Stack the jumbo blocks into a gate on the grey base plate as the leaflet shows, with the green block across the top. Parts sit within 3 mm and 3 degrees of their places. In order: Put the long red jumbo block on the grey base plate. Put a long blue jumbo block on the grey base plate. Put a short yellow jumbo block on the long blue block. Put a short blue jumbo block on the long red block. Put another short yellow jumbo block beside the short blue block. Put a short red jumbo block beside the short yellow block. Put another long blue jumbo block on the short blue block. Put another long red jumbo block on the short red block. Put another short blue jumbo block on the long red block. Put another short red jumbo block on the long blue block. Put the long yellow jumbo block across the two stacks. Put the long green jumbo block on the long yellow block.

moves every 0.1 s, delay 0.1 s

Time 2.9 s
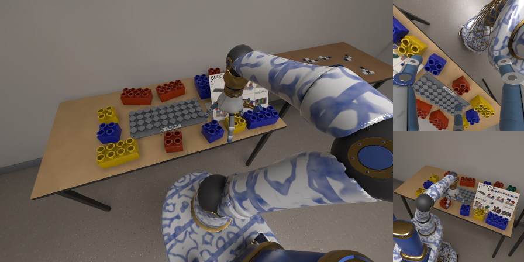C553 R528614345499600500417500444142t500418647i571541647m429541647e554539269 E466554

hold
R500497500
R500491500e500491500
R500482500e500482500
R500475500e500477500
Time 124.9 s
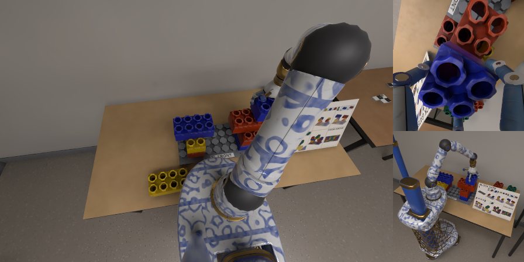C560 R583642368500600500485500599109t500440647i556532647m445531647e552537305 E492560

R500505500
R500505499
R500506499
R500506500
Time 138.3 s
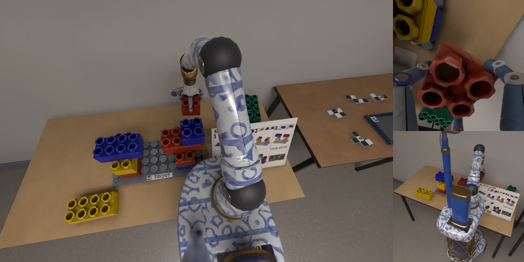C560 R488661389500600500498500600110t500439647i556531647m444531647e513554327 E492560

R455476473
R455476474500498501500
R456475473500498501500
R456475472
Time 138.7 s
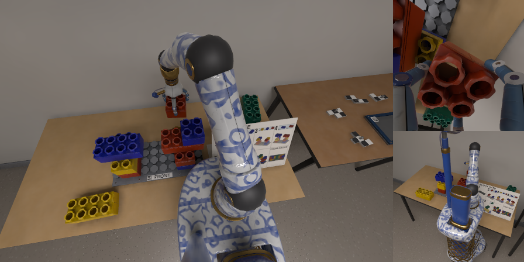C560 R470651378499600500496499600110t500439647i556531647m444531647e506548318 E492560

R456475472499498500500
R455477472
R455480471500498500500
R454485469500498500500
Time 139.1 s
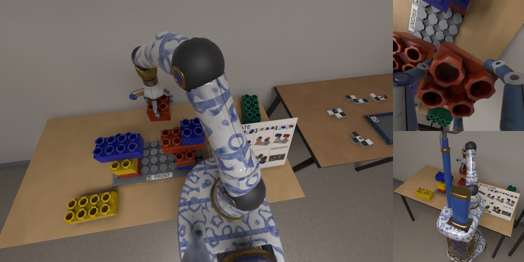C560 R451641366500600500493500600110t500439647i556531647m444531647e500545310 E492560

R453490468500498500500
R453494467499498500500
R453496467
R454496467500498501500
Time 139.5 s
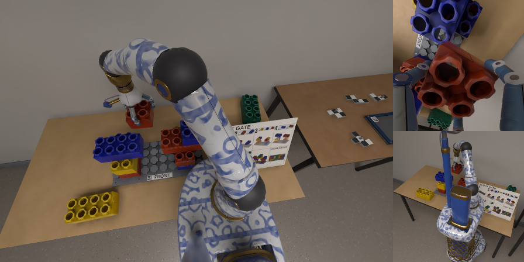C560 R429637350500600500490500600110t500439647i556531647m444531647e490547304 E492560

R454497466
R454496465500498501500
R454496465500498500500
R455497465500498500500m520492500
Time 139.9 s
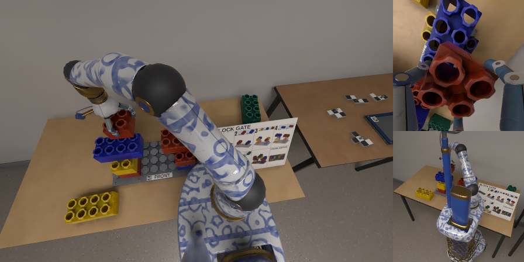C560 R412636337500600500488500599110t500439647i556531647m444531647e483551301 E492560

R457500466500498501500
R465507471500498501500
R474514479
R485516488
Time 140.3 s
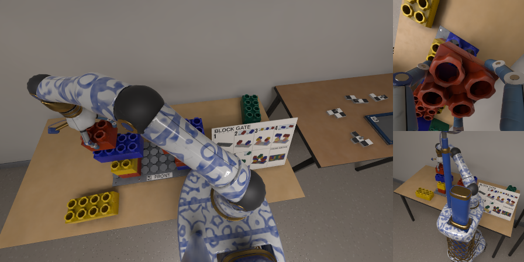C560 R396638324500600500485500599110t500440647i556531647m444532647e472559296 E492560

R494513495
R499506498
hold
hold
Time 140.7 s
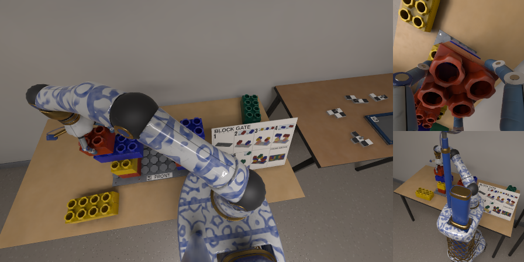C560 R393642322500600500485500599110t500440647i556531647m444532647e469563295 E492560

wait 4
R501499501i480492500m520491500
hold
hold
hold
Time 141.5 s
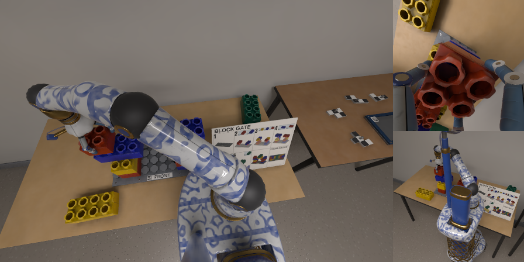C560 R393642322500600500485500599110t500440647i556531647m444532647e469563296 E492560

R500501499
R500503499
R501505499499500500500
R501505500
R501505500
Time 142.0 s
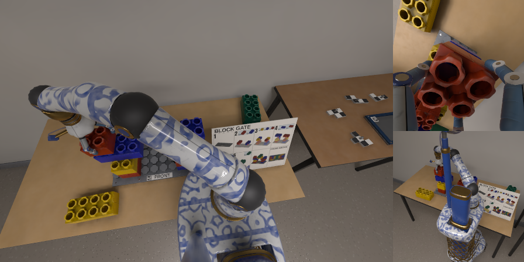C560 R393644322500600499485501599110t500440647i556531647m444532647e469563296 E492560

R500505500
R500505500
R500506500
R501506500
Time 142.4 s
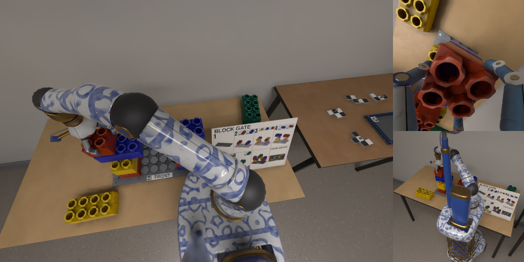C560 R393646322500600499485501599110t500440647i556531647m444532647e468564296 E492560

R501505500
R500505500
R500505500
R500504500
